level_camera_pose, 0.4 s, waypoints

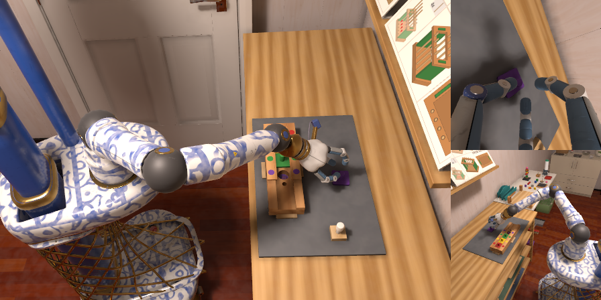R 265 1013 703, 73 67 9, 44 -37 -82, 31, tips 0 -24 147, 20 12 146, -21 11 147. Base. Camera 1093, -5 79 61, 100 6 0
R566753426573567509544463418031t500500500i500500500m500500500 B500500500

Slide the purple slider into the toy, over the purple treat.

R572762426574567509543463417031t500501499
